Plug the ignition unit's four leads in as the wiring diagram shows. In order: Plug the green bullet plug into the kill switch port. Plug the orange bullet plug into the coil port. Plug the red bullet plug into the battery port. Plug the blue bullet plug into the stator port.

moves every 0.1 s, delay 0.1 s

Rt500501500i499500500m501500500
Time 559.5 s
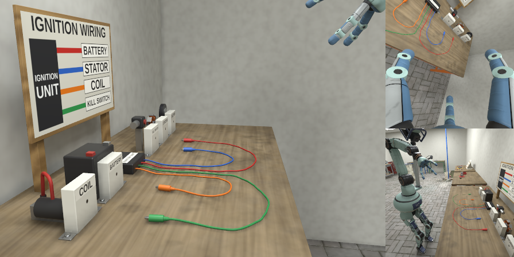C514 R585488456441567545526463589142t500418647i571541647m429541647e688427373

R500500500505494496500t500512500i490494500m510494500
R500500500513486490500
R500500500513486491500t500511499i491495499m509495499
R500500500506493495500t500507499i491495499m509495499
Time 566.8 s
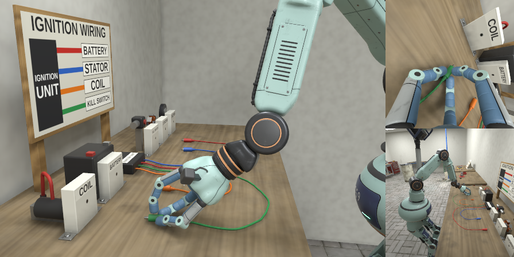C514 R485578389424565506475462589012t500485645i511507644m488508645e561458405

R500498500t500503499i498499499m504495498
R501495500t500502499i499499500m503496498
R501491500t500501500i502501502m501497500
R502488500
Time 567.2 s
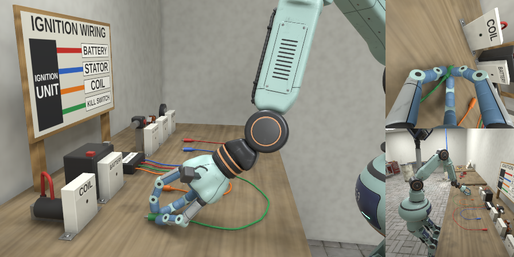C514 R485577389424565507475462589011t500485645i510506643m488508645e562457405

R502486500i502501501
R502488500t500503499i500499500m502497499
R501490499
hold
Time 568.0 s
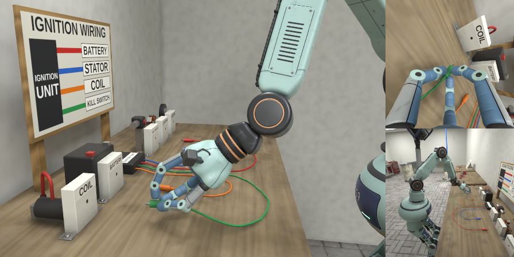C514 R486570389424565507475462589013t500485646i511506645m487508646e566452407

R502493509
R503489518
R504486526500501500500
R506484536
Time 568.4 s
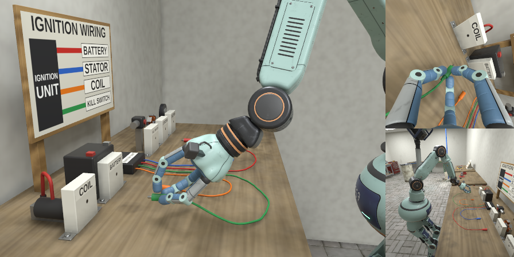C514 R487568393424565506475462589013t500485646i511506645m487508646e568449410

R507485542500501500500
R507486546
R507487547501501500500
R507489548501502500500
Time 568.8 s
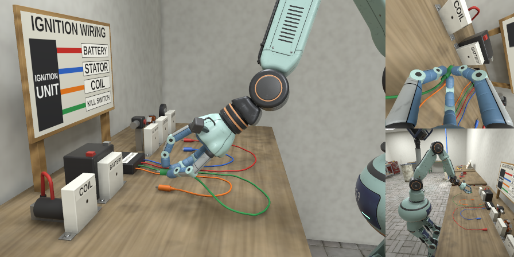C514 R490561410424565507476462589013t500485646i511506645m487508646e573442421

R506490548
R506492549500501500500
R505493548500501500500
R504493548500502500500
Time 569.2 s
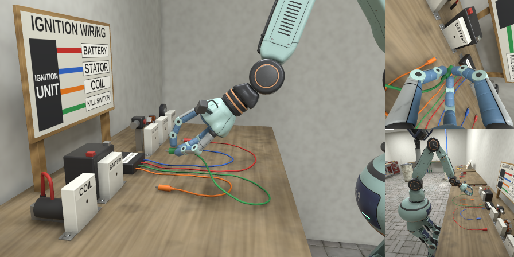C514 R493557431424565509478462590013t500485646i511506645m487508646e578438431

R503494549
R502495549
R501496550501501500500
R500496549501502500500
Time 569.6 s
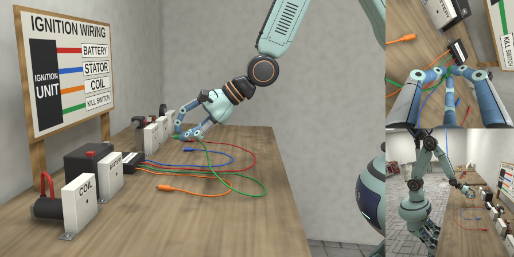C514 R494554453424565509479462590013t500485646i511506645m487508646e582436440

R498497549
R495498549
R493499549500501500500
R490501547500502500500
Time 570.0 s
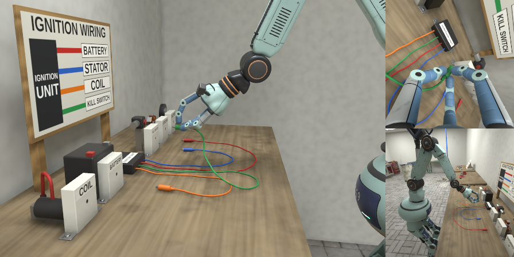C514 R494553474424565511480462590013t500485646i511506645m487508646e582437449

R487502545
R485502538501501501500
R485502530
R487503520500501500500
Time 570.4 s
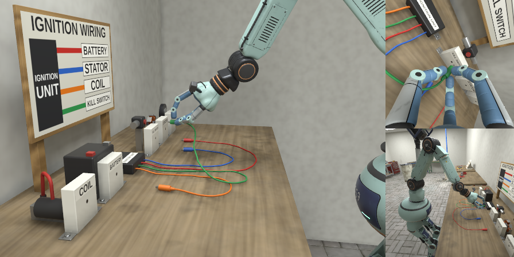C514 R488553494424564512482462591013t500485646i511506645m487508646e578442458

R490502512
R495500505
R499500501
hold
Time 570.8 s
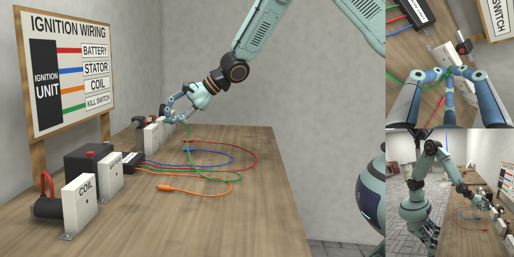C514 R484554500425564513483462591013t500485646i511506645m487508646e576445461

hold
R495500499
R489499500
R482500500
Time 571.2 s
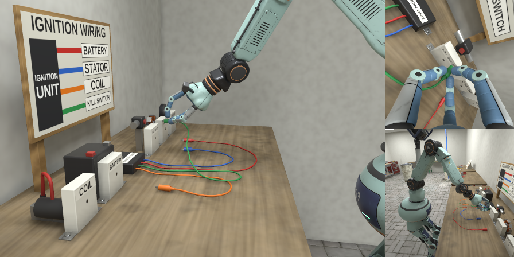C514 R483554500424564513483462591013t500485646i511506645m487508646e575446461

R478501500
R480504500
R486508500
R493508500
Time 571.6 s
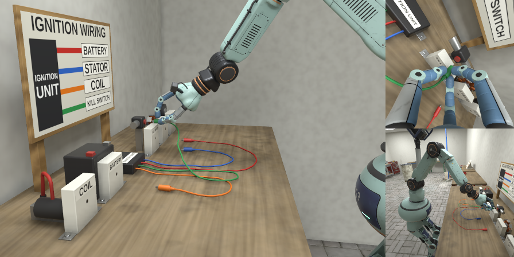C514 R475555500425564513483462591013t500485646i511506645m487508646e571449461

R498507500
R500506500
R500507500i499500500m501497499
R500507501t500501500i499500500m500499500
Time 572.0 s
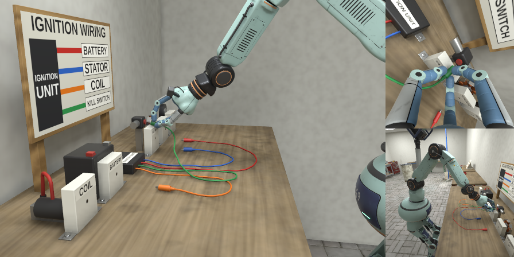C514 R473558500424564513483462591013t500485646i512506645m488508646e569451462

R500507501t500498500i500500499m498500500
Rt500496500i501501499m496500500
R500504500t500497500
Ri499499499
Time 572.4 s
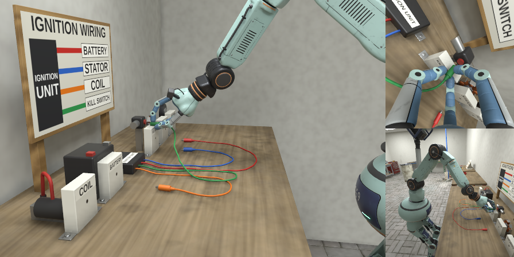C514 R473559500424564513483462591017t500484646i515509646m487509646e568452462

hold
R500503500i497497499
hold
hold
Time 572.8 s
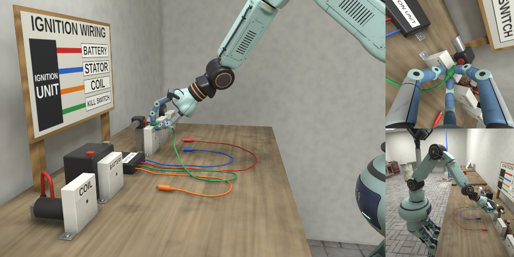C514 R473559500424564513483462591020t500482646i516509645m485509646e568452462

Ri496496499
Ri500500501m499500501
R500502500t500505498i494497498m505497498
hold
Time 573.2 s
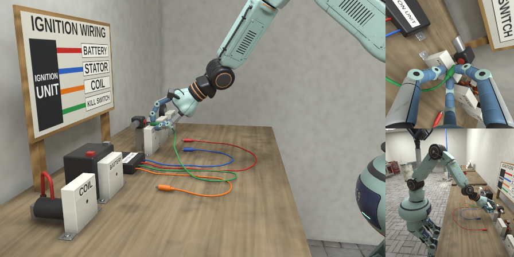C514 R473559500424564513483462591021t500482646i517509646m485509646e568452462

R500500500i494497497
R500500500
Rm503498498
R501500500t500504499i494496498m505497498
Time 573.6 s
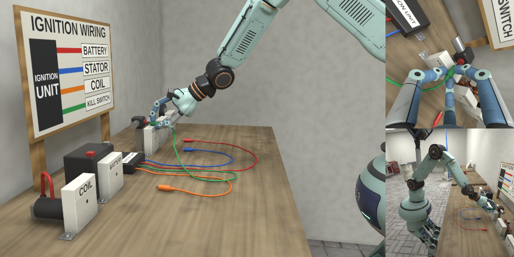C514 R473559500424564513483462591015t500485645i515509645m488507645e568452462

R501497500i493496497m506496497
R502494500t500505498i492495497m507496497
R507495499501500503500t500507497i492495496m508495496
R512497497501500506500t500508496i492496496m509494495
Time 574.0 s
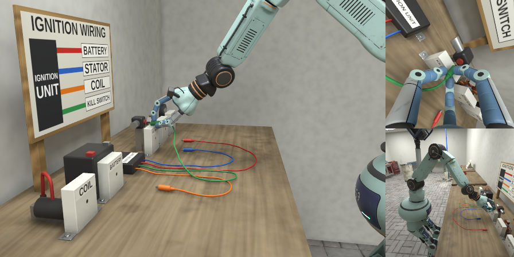C514 R473558500424564513483462591012t500486645i513507645m489507644e569451462

R517503497501500508500t500509496i491496496m510494495
R521509497502500510500t500509495i490495495m511493494
R519517497502500511500t500510495i489494494m511492493
R513521498502500511500t500511495i488494494m512491492
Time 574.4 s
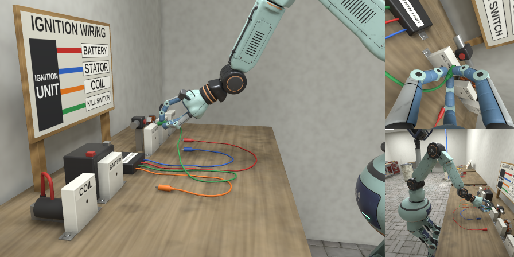C514 R480559499417555514488458590011t500487645i512507645m489507644e571450463

R507524500502500510500t500511494i487493493m513490491
R502523500502500510500
R499518500501500508500t500513493i486492492m515489490
R497512500501500505500i485492491m516489489
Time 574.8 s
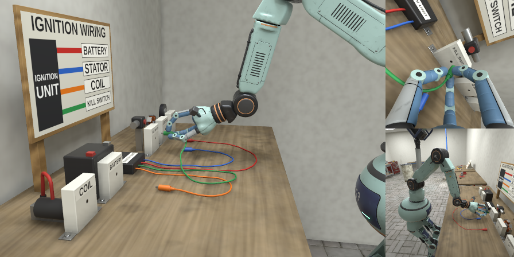C514 R484568498410541516495454589010t500487645i512507645m489506644e564460469

Rt500514492i484491490m517488488
R500501500500500501500t500515492i481489487m519489488
R500500500t500516492i480489487m520489487
Rt500516491i479488486m520488486
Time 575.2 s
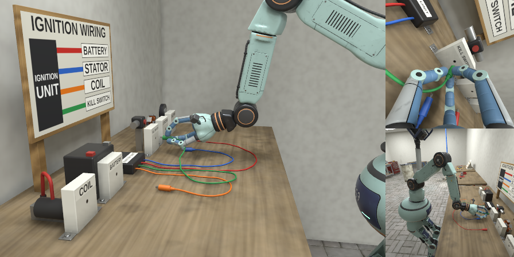C514 R483570498408536516497453588009t500487645i512506645m490506644e561465471

Rt500517491i478488485m521487485
R499500500500499500500t500518490i477487484m522486484
R495501500500496499500
R492502501499493498500
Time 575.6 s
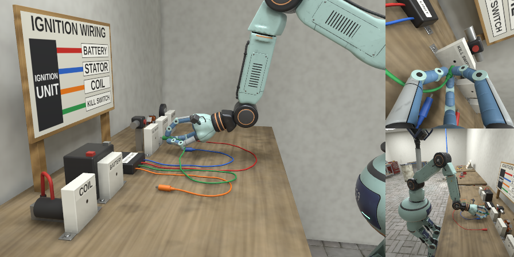C514 R483571498408536516497453588009t500488645i511506645m490507644e561465471

R493501502499494499500
R495500502
R496500501
R496500500
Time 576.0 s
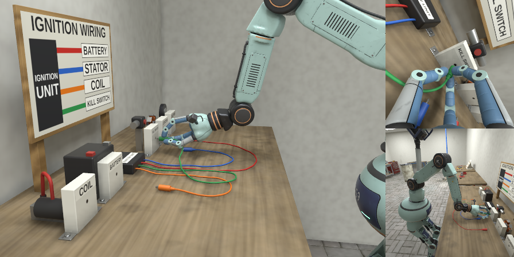C514 R480571499408538509490454588009t500488645i511506645m490507644e562466473

R496500501
R494501501501500501500
R492502502501500502500t500521487i474485480m526484480
R489502502500500503500t500524485i471484476m529483477
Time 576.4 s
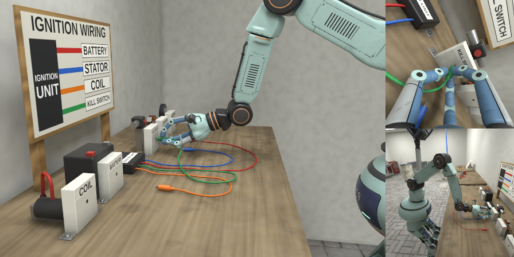C514 R479571499408537509490453588009t500488645i511506645m490506644e561467473

R487502502t500526482i469483473m531482473
R488503502500500501500i468482472
R488503502
R489504501
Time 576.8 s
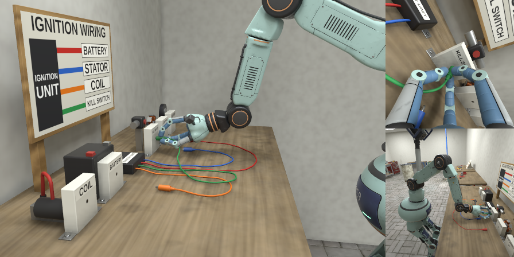C514 R477571499406534509492453588008t500488644i511506644m490506644e560469473

hold
hold
R494503500
R497503500
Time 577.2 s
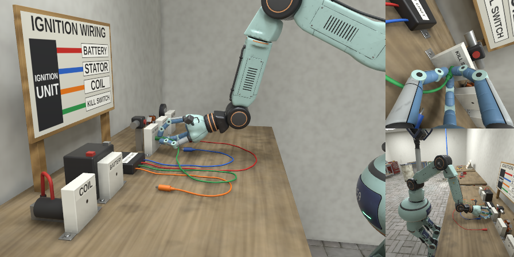C514 R477571499406533509492453588008t500488644i511506644m490506644e560469473

R499502500
R501502499
hold
hold
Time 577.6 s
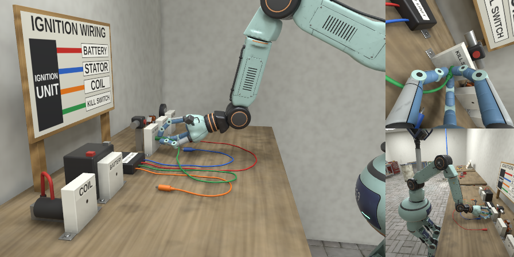C514 R477571499406533509492453588008t500489644i511506645m490507644e560469473

Rt500525483i469482472
Rt500517489i476487482m523486483
Rt500502498i493496495m505496496
Rt500490502i507504501m491504502
Rt500488502i509506502m489505503
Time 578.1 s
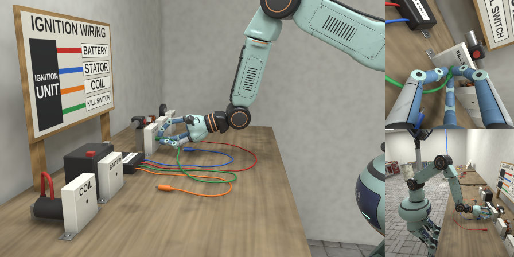C514 R477571499406533509492453588010t500487644i512507645m490507644e560469473

R500501500501500500500t500488502i509506502m488505503
Rt500495501m494503502
R499500500500500500500i502501500m499501500
Rt500501500i499500500m501500500
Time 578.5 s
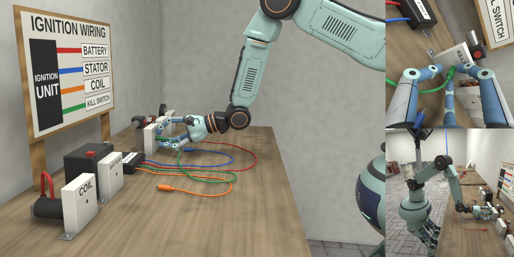C514 R477572499406534509492452587033t500476646i521512647m479512647e560469473

R501500500t500501500i499499500
R502499500
R502498500
R503496499
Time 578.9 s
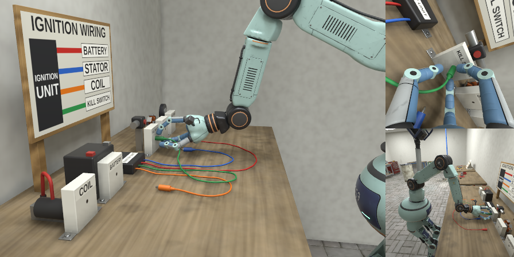C514 R477571499406534509492452588031t500477646i520512646m480512647e560469473

R506490497500501499500
R511484493499501498500
R517479482499502496500
R523478470499503495500
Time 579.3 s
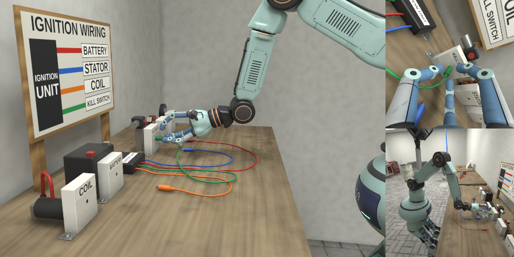C514 R481566497407536510492453588031t500477646i520512646m480512647e562464471

R523482459499503494500
R521488453499503493500
R518493448499503493500
R515496446499503494500
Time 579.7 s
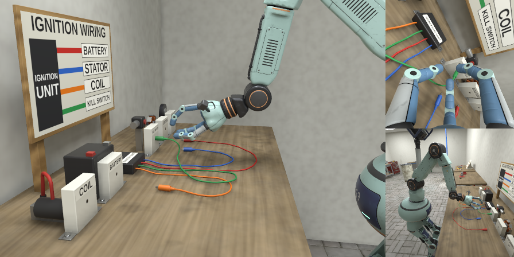C514 R491559479411544514492455589031t500477646i520512646m480512647e569450458

R511499446498503494500
R508502446498503494500
R506504446499503493500
R504506445499503493500
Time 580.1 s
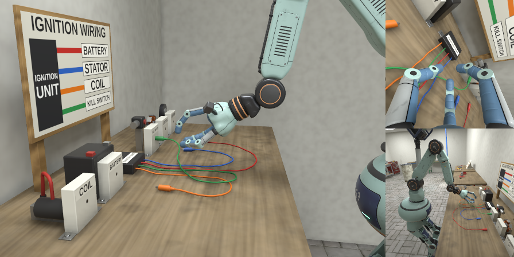C514 R495560455417552518492458590031t500477646i520512646m480512647e572443443

R503509446498503494500
R501512448498503494500
R500515453499503494500
R500516459499502495500
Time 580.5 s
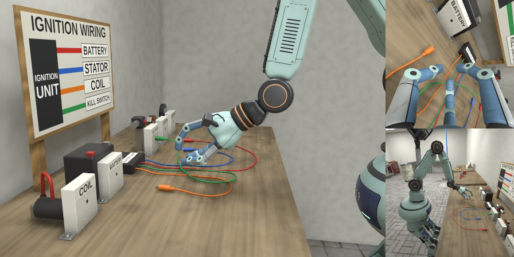C514 R497564432423560520493460591031t500477646i520512646m480512647e571443428

R500513471499502496500
R500510482
R500505493499500499500
R500501499
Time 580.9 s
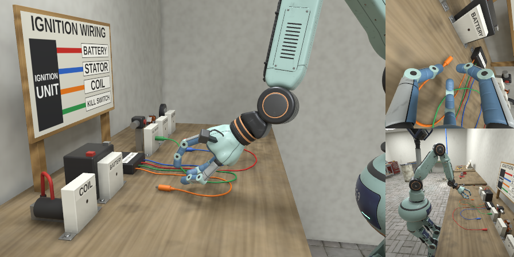C514 R497570420426564522493461592031t500477646i520512646m480512647e568446419

hold
R500500500
R499500500
R496501501
R493502502
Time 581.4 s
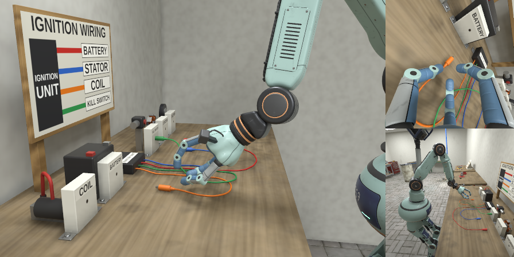C514 R497570420427564521493462592031t500477646i520512646m480512647e568447419

R487505504
R482508505
R481513505
R484515505
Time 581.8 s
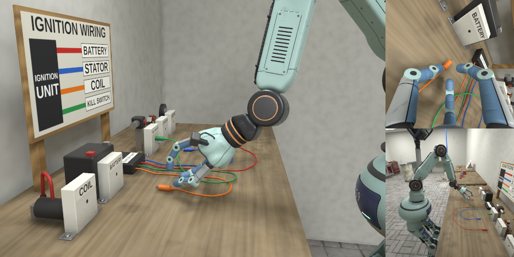C514 R491572422427565521493462592031t500477646i520512646m480512647e565449420

R489513503t500503499i496498498m505497498
R495509501t500504500i496498500m504498500
R498506501t500502499i497499499m503498499
R499503500t500503499i496498499m504498499
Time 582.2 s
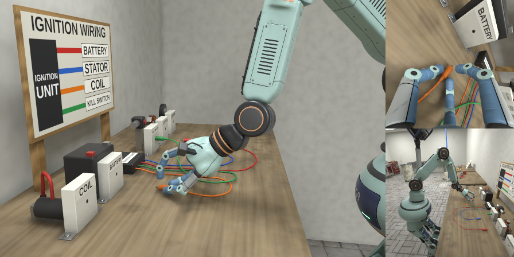C514 R486577423427565521493462592025t500479646i518510646m483510646e560455420

R500503500t500503499i494497498m505497498
Ri495497498m505497498
Rt500502500
R500501501i498498499m503498499
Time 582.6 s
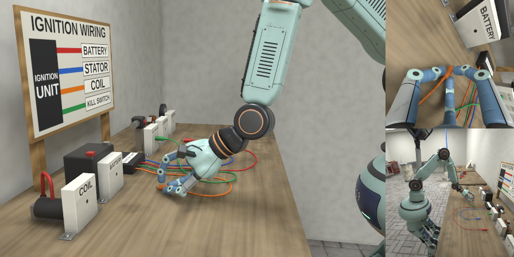C514 R486578423426564521493462592015t500484644i513508644m487508645e559455420

Rt500501500
Rt500501500
R500499501t500502500i499500500
R501497501i499500500m503497499
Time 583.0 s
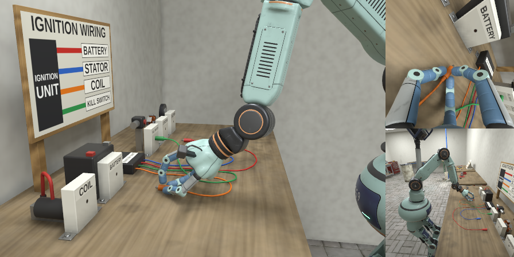C514 R486578423426564521493462592013t500485644i511506643m488508645e559455420

R501494500t500501500i500500501m502498499
R501492499i502501501m500498500
R501489499i501501501
R502487500
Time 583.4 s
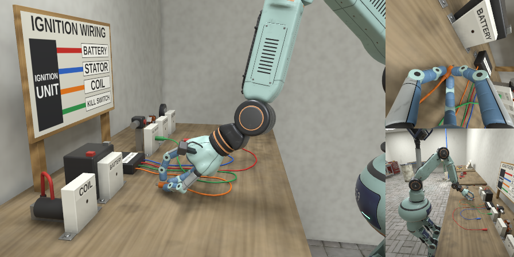C514 R486576423426564521493462592013t500484645i511506644m488508645e561454421

R502487500
R501490500
hold
R500499500
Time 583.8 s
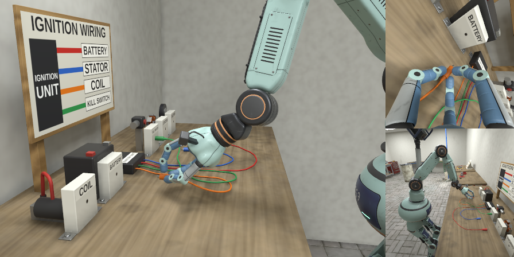C514 R487571423426564521493462592014t500484645i512507645m487508645e565450421

hold
hold
R500496497
R500490494500499500500
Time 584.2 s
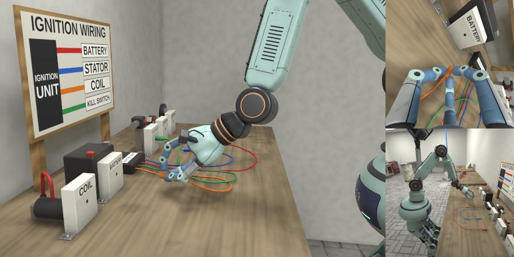C514 R487570423427565521493462592014t500484645i512507645m487508645e565449421

R498484487
R496480479500498500500
R493478470500497500500
R490476462500497500500
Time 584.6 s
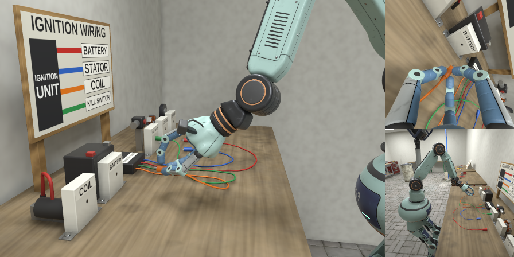C514 R486563416426565519490462592014t500484645i512507645m487508645e569446420

R486479458500497500500
R482483457500497500500
R477489460500497500500
R473492463500497500500
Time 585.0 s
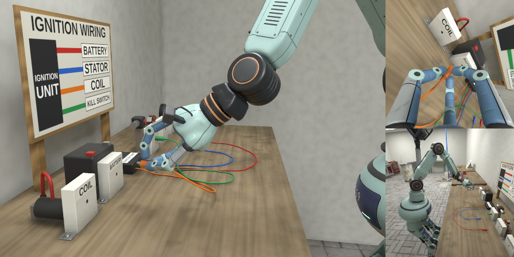C514 R479555398425565516487461591014t500484645i512507645m487508645e572444414

R471496471500497501500
R473500481
R480501490499498500500
R487501496m502498499
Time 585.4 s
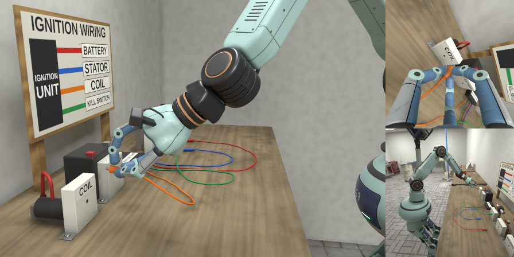C514 R467554387425564514484461591014t500484645i512507645m487508645e567450408

R493501499
R498500500m501499499
R500499500500500501500
hold
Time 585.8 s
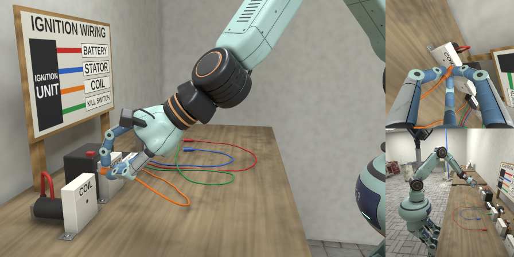C514 R464554386425564513483462591014t500484645i512507645m487508645e566452408

hold
hold
hold
R495500501
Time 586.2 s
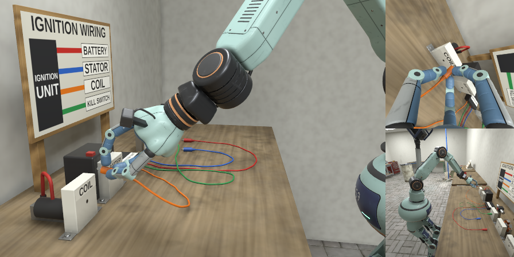C514 R464554386424564513483462591014t500484645i512507645m487508645e566452408

R489500501
R482501502
R478502502
R481506501
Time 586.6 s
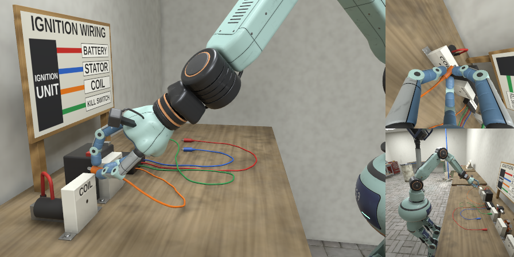C514 R459554387424564513483462591014t500484645i512507645m487508645e564454408

R487509501
R493509500500500500500
R498508500
R500506500
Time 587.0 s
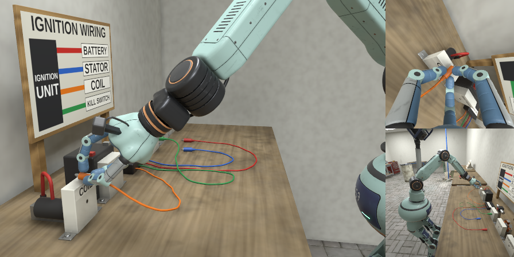C514 R454558387425564513483462591014t500484645i512507645m487508645e560459408

R500506500m500499500
R500506500
R500505500t500499500i499500499m499500500
R500504500i498499499m499500500
